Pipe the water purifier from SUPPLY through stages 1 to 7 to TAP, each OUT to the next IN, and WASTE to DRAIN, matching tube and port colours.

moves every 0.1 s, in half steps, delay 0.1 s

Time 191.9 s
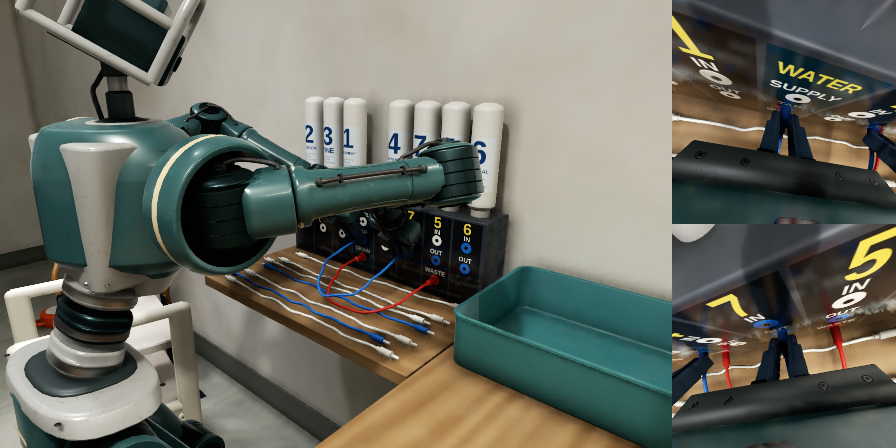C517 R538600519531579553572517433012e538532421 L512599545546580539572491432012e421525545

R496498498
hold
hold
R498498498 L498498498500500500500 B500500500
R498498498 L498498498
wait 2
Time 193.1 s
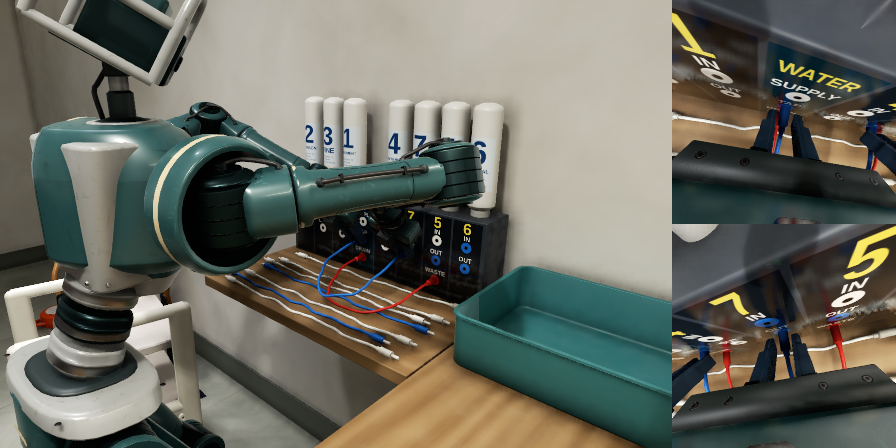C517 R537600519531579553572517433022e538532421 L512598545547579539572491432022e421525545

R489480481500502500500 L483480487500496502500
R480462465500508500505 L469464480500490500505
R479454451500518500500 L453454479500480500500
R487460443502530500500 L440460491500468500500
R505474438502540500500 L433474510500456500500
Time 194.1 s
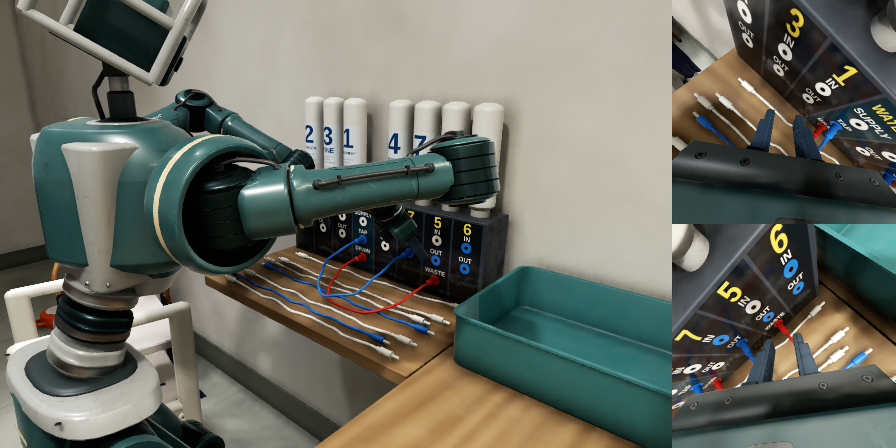C517 R544591495555577532527520406027e540529410 L486590553518580558598490483027e413518547

R559516447504556500500e500502498 L432514565500442500500
R556524455504554500500e500508506 L443524559500444500500e496514506
R553534477502552500500 L461538552500446500500
R546552498502548500500 L482554541502448500500
R535568518502542500500 L498570530500456500500
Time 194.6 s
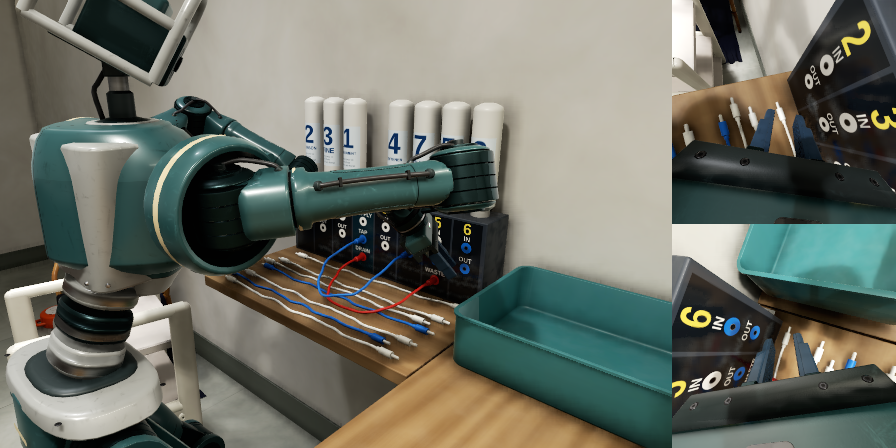C517 R560599485564577502475523406027e540533414 L471599569485580558592489538027e413525549

R523570523502532500500 L507572518500468500500
R511560521500518500500 L507562510500480500500
R501544514500508500500 L504544504
R498524506 L502524502
R498510502 L502510500500500498500
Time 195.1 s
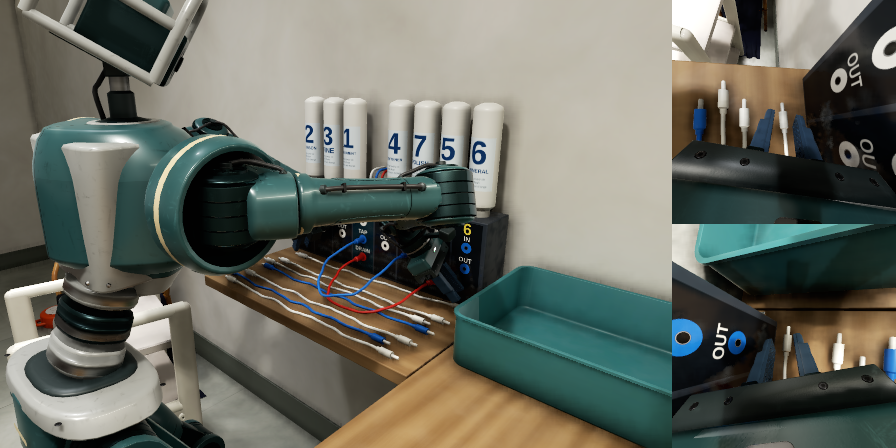C517 R563613490563577492460523411027e537541425 L472613572475580555584490553027e419535547

R498502502
L502500498500500500500
R498500502
hold
hold
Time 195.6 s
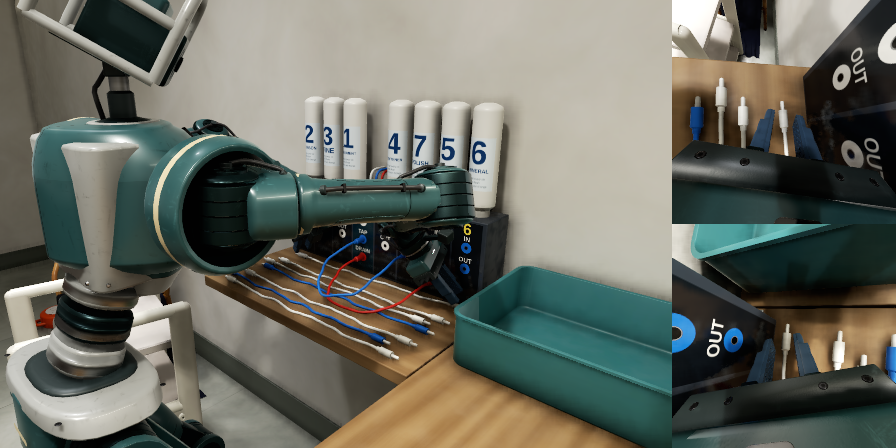C517 R562613490563577492460524411027e537542425 L473613572475580555584489553027e420535547

hold
R504508502 L502508502498510504503
R506518504 L504518502496518508500
R504526504500498500500 L502526502498514508500
R502528500500498500494 L502528500498508504491
R500520496496498502500 L502520500
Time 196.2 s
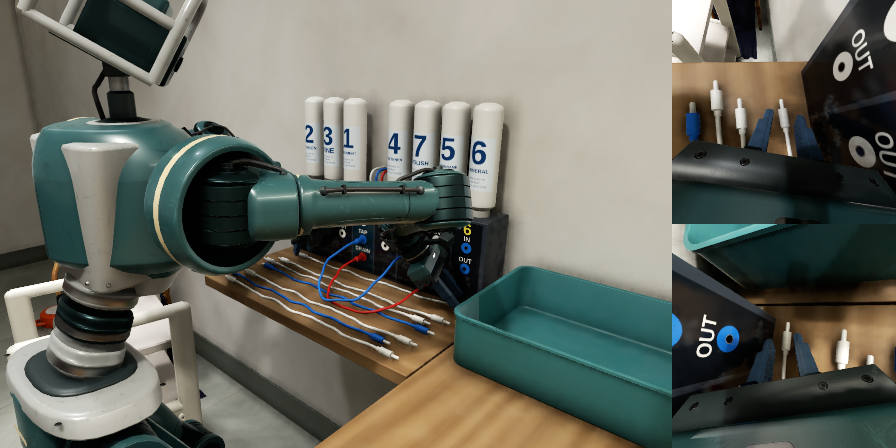C517 R563617491563577493461524411027e537544426 L473617572477580556589494546030e421538546

R496514494490496503500 L500510500500500502500
R491510489480492507500 L498506498498500506500
R487510485471490510500 L498504498496500508500
R487506485471490510500 L498502496
R489504489478492507500 L496502496498500504500
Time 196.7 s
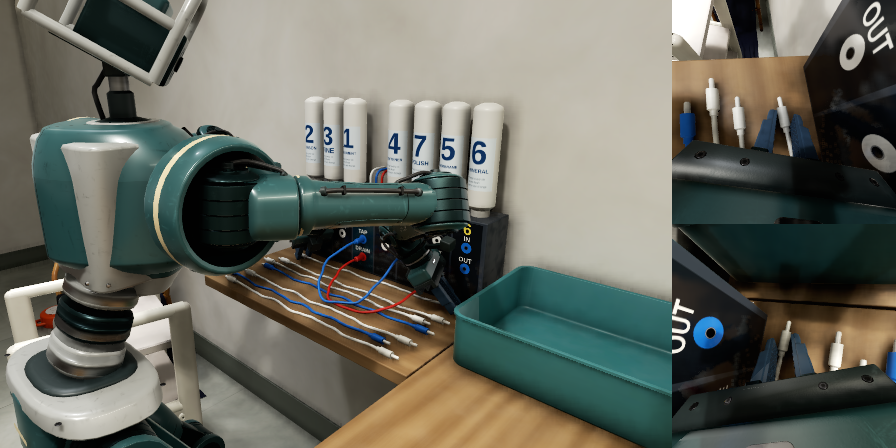C517 R561620489559579487465511407021e536544428 L473619572475580554589498545021e422539545

R494502494488496503500
R498502498
L500502500
R500502500500500500490 L500502500500500500479
R500502500500500500490
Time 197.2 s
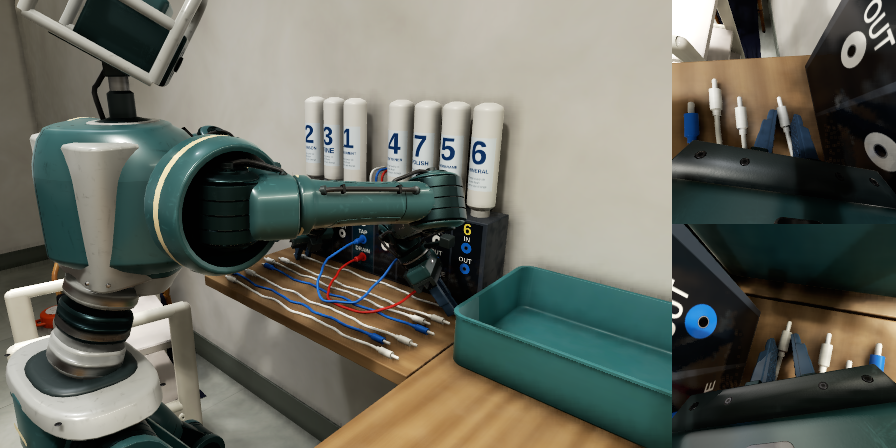C517 R560620487557580481468500405021e535544430 L473619571473580554589500545021e422539545

R500502500498500500491
R502502500498500498493
R502502500500500498494
R502502500500500500494
hold
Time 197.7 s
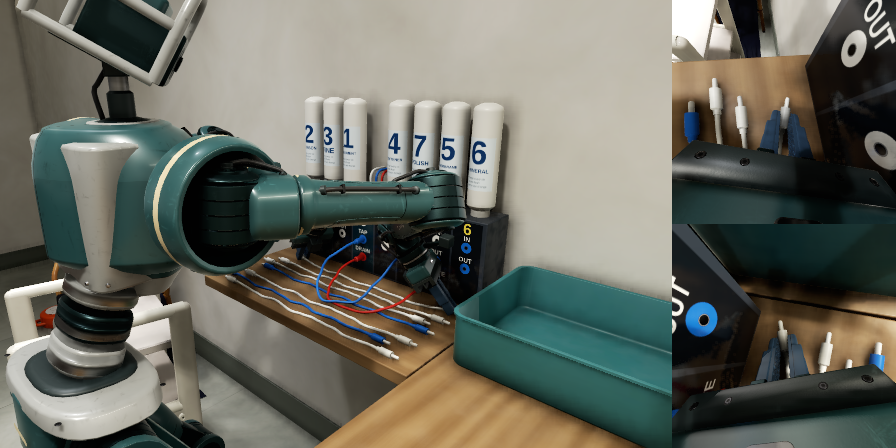C517 R560620487557580481468500405013e535544430 L473619571473580554589499545012e422539545

hold
hold
hold
R498480496500498498500 L496482498500502498500
R490458491502494498500 L490460491498506496500
R477438481506490500500 L477438479498512494500
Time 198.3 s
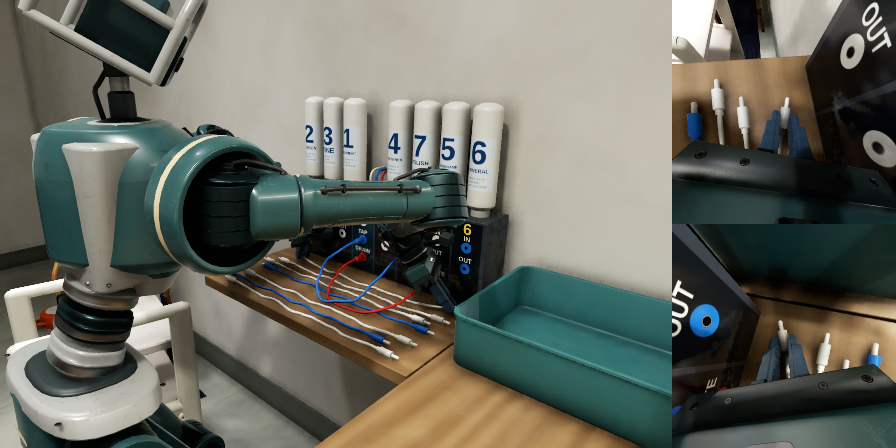C517 R559618487557580482470500405013e536544429 L472617571475580554590499544012e422538546

R460436466508486502500 L460434460498516494500
R443446449508482502500 L441444439500518492500
R427460434508480502500 L428460422498520492500
R420470426508480502500 L419470412498522492500
R418472426508480502500 L419472410498522492500e441466511
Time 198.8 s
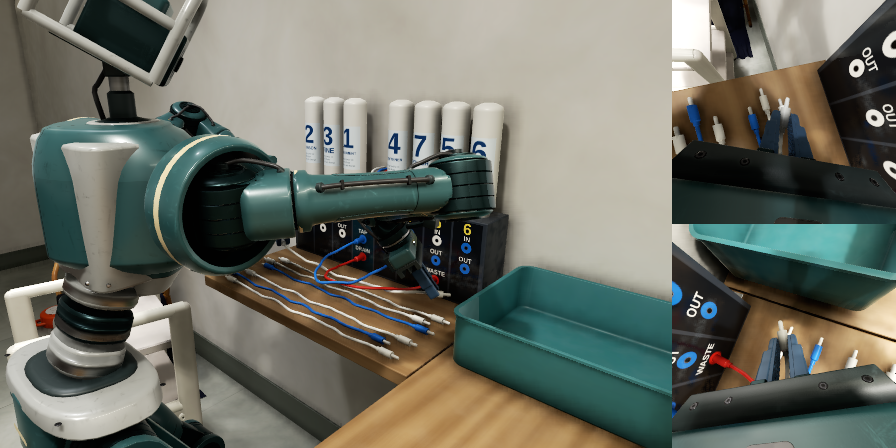C517 R545604475558582497484507401013e540535413 L459604556490582556596492528012e406525552

R425470440510478503500 L428470420499524490500
R434462462512474503500e499484438 L445464433497528488500
R454448504516466505500e495476450 L478450461497534484500
R471436547518460505500 L513438487497540482500
R480436583522456505500 L544436510495546480500
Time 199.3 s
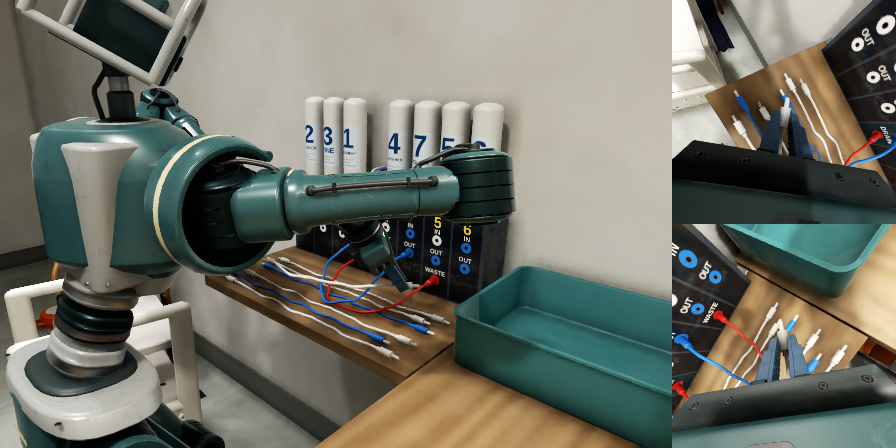C517 R528592469552582524513520403013e540529394 L448591539519583553598479499012e385516554

R477444603524454505500 L565442521495550478500
R464458616524454505500 L581456530497550476500
R451472622522456505500e501492554 L588472531497546476500e466514502
R445488625518460505500e500496576 L587488527497540480500e492512504
R443496625516466505500e495502590 L581496520497534484500e510510505
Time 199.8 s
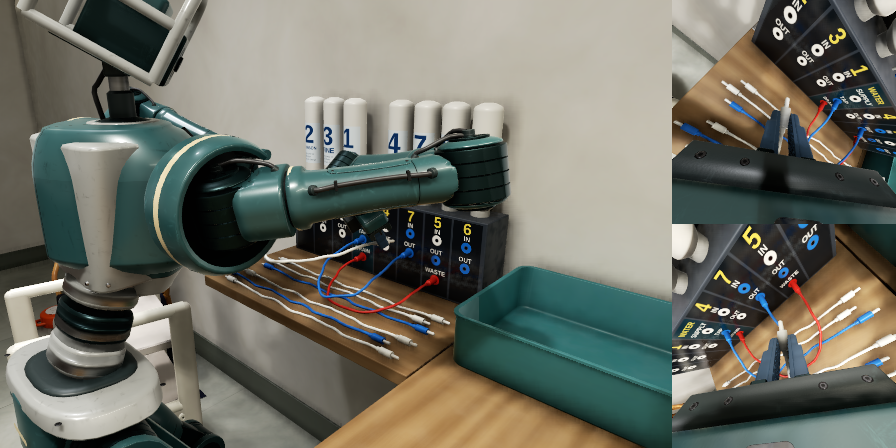C517 R518582498532577556547538420013e540527405 L467581546553577536583460461012e372517554

R441504625514474505500 L575504512499528486500e524512505
R443508621512478503500 L572510508499524488500
R452514618510480503500 L570516508499522490500
R464520610510482503500 L569520512497520490500
R483526587508484502500 L559522515498516492500
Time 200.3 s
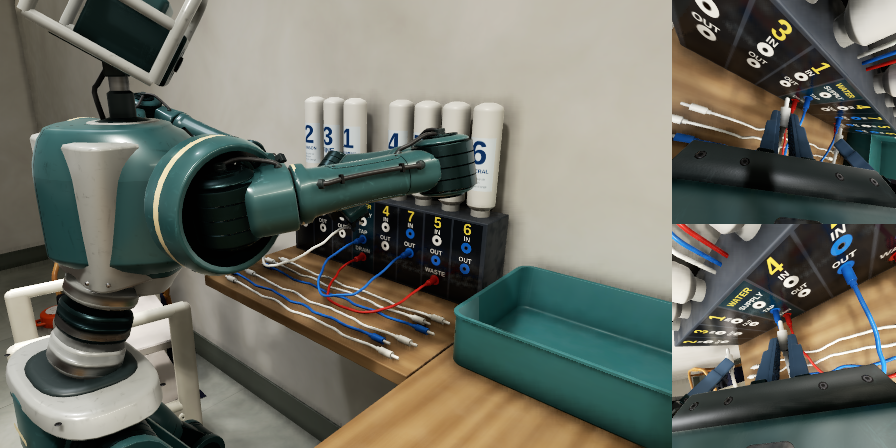C517 R505584529517572568560547436013e535531429 L486583550568571521568452445012e381521556

R499524562508488502500 L547522515498512494500
R506516534 L528516509
R505510514502498500500 L512508505
R504504504 L504502502
hold
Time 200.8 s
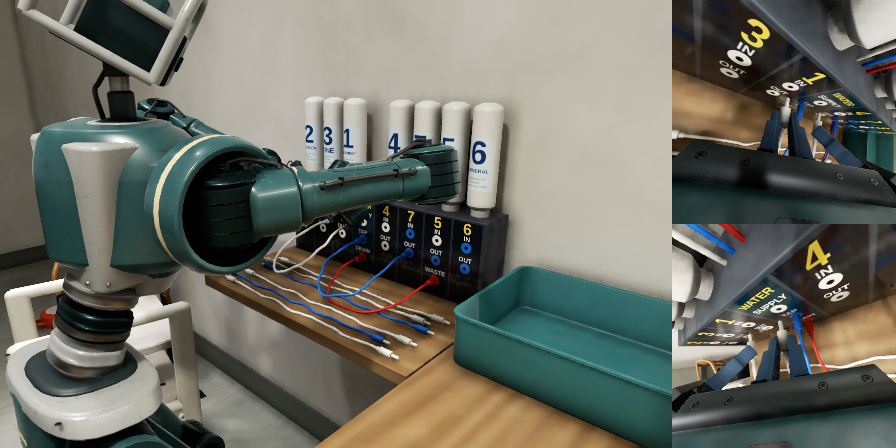C517 R505588538512569571564550441013e534534434 L493587552571569517563449441012e386523556

L502500502500500500500
R500502500
L500500500
hold
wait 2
R506498506 L504500506500502500500
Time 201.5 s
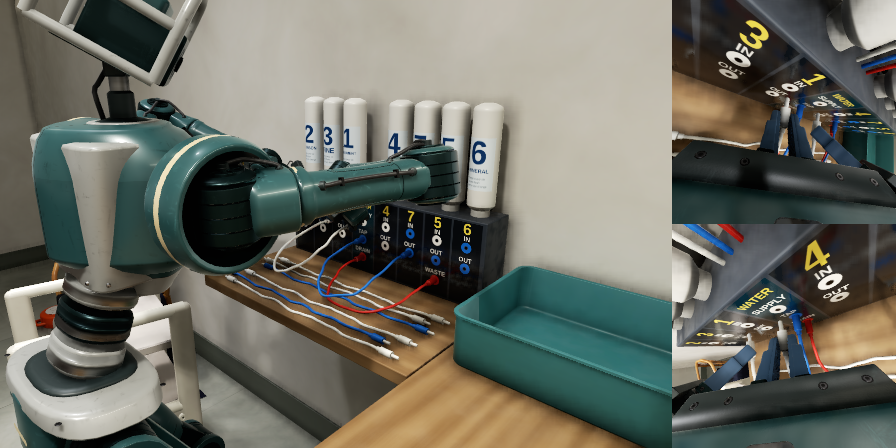C517 R505588538512569571564549441013e534535434 L494587552571569517563449441012e386523556

R513498513498500502500 L509498511
R515498515 L513498515
R515498515 L515498515e514490497
R515498513502500498500 L513498515
R517498515 L513498517502500498500
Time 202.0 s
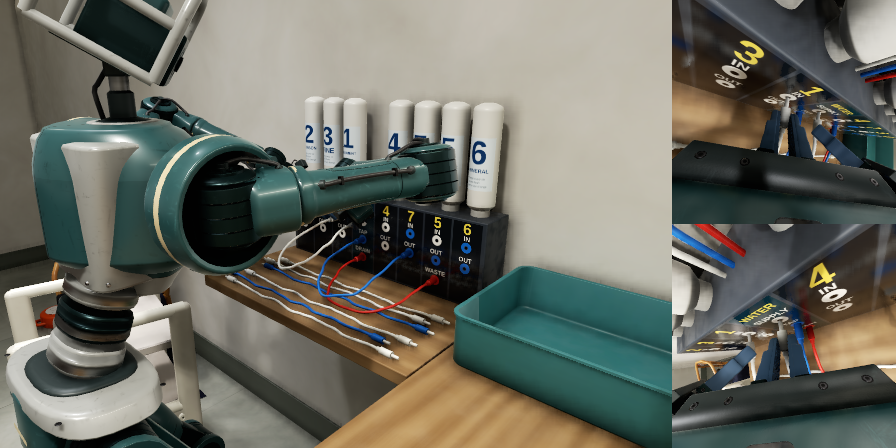C517 R508588541512570570564549441013e533534435 L496586555571569516563449441012e388522556

R519498515502502498500 L515498519
R523498517504502498500 L517498523502498496500
R525498519504504496500 L517498523504496496500
R527496519504504496500 L519498525
R531496522504504494500 L520496529504496496500
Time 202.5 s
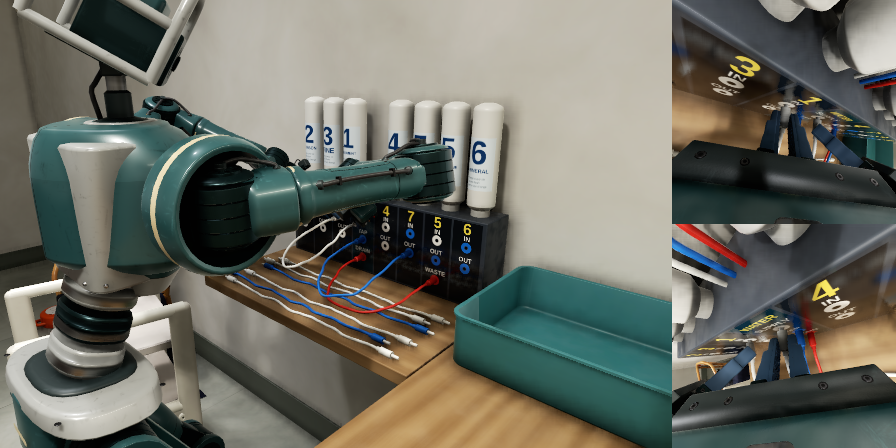C517 R510588543512570571564549441013e532535436 L498587557571568517562449440012e390522555

R533496524506504494500e498498504 L522496531
R533496522506506494500e498498504 L520496531504494494500
R537496524508506494500e498500504 L522496535506494494500
R539496526 L524496537
L526496537506494494500
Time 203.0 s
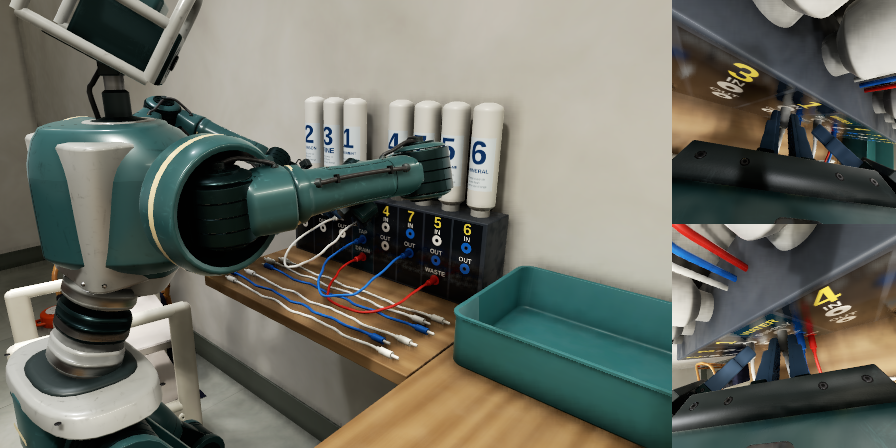C517 R511588544512569571564550441013e532534437 L499587558571568517563450440012e391522555

R529496518504506496500 L518496529504496494500
R516498509502504498500 L509498517502498496500
R504498502500502500500 L502498506500498500500
R496498496498500500500 L496500498500500502500
R494498494 L496500496
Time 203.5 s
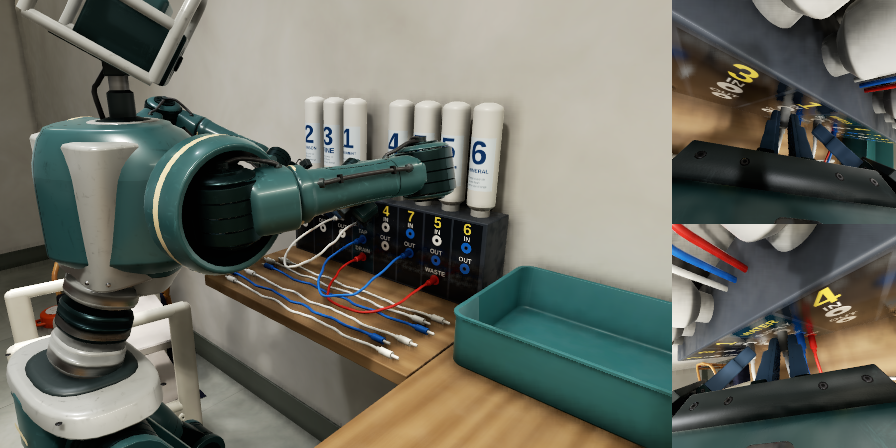C517 R511588544512570571564550441013e532534437 L499587558571569516562450440012e390522555

hold
hold
R498498498500500500500 L498498498500500500500 B500500500
R498498498 L498498498
hold
hold
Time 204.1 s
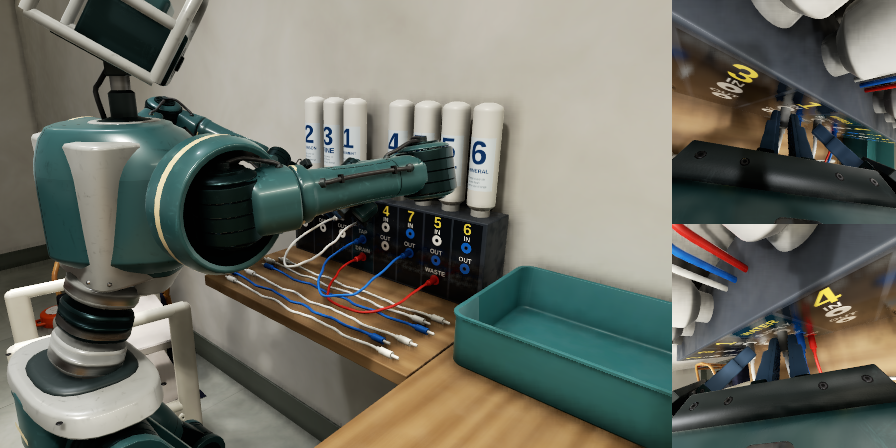C517 R511588544512570571564549441013e532534437 L499587558571569516563450440012e390522556

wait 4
R500498500500500500510 L500498500500500500510
hold
hold
L498502500
R500502498
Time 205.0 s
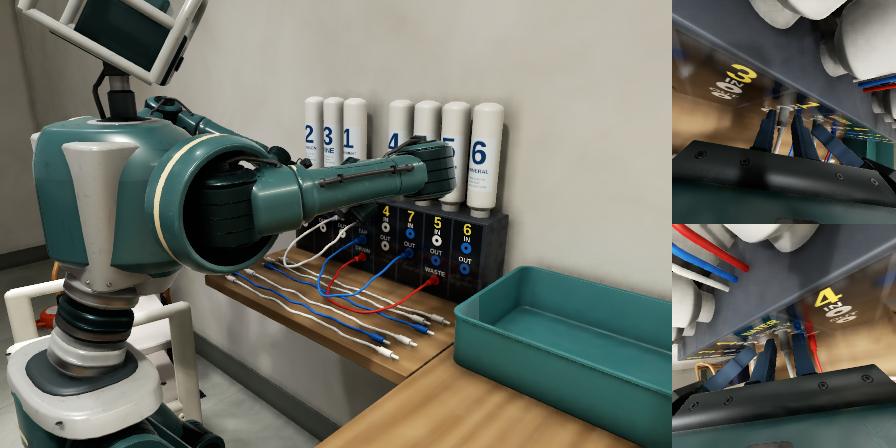C517 R511588544512570571564549441023e532533437 L499586558571569516562450440022e390522555

R497492488 L488492497
R493476472498502502500 L474476493498498502500
R492460454496508502500 L457462488500490504500
R493456436492518500500 L445456485500482508500
R504466424488530499500 L443464487501470512500
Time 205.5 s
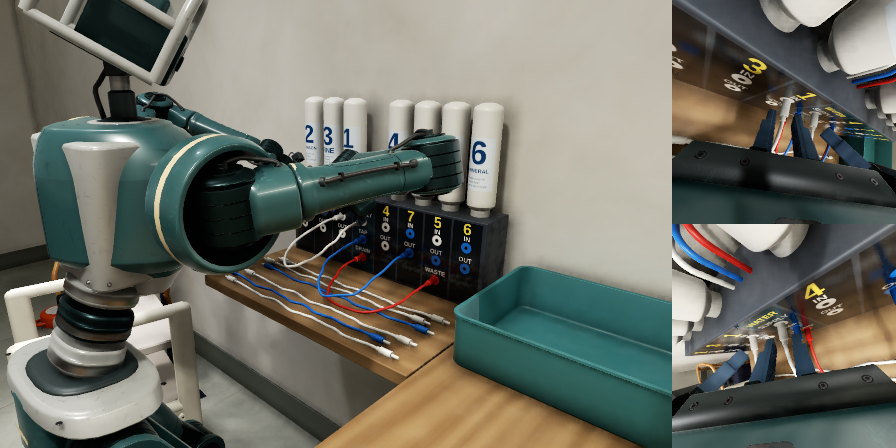C517 R510582537514571569561549437023e534531433 L492581556569570519566451443022e385520555

R520480419482542499500 L446478493501458516500
R543496412478548499500 L452494501501450520500
R563504407478552497500 L455504510501448522500e535468488
R577510400478554497500 L455508514501448522500e541470486
R584512398478554499500 L457510518501448522500e543476486
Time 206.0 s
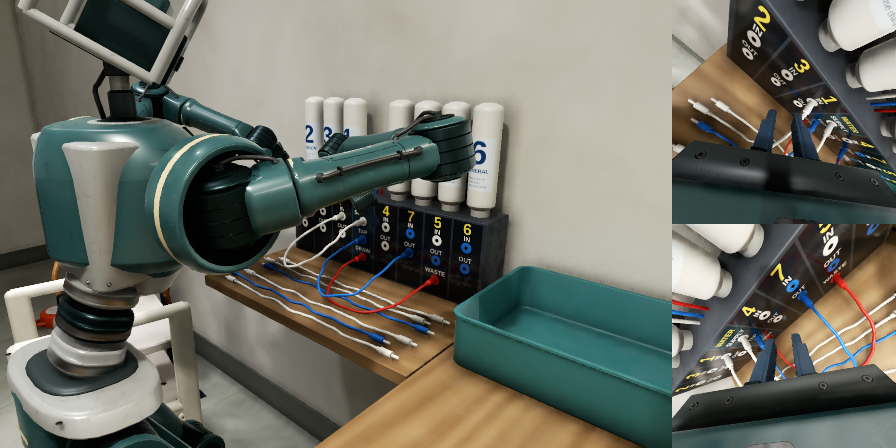C517 R522579512542580543527534410023e536523424 L477578556541580544591465479022e387511553

R584512398478554499500 L455512518501448522500
R582512396478554497500e506490464 L455512516501448522500
R580512396478552497500 L455510516501448522500
R577512400478552499500 L455512514501448522500
R569524414478550499500 L463526512501452520500
